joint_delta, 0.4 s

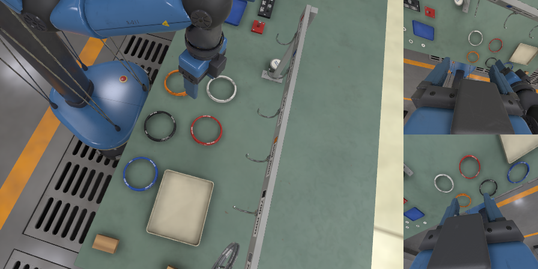R joints 3 28 85 0 -113 23, 590 -247 245, 0 0 -100, -45 -90 0, 59. L joints -27 61 51 0 -112 27, 653 -76 396, 0 0 -100, 0 -100 0, 94. Torso joints 815. Camera 629 -555 747, -2 34 -94, 98 20 5

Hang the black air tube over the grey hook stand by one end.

R541351574500576677483
